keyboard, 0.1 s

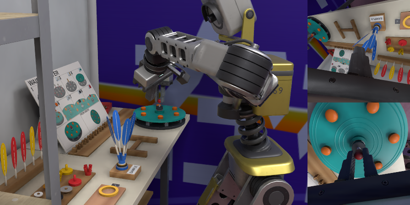R 31 478 1696, 0 100 0, 90 0 -44, 17. L -7 291 1070, -12 82 56, -71 33 -63, 0. Base. Camera 582, 0 28 96, 100 -1 0

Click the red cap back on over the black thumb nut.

R> f5 x17
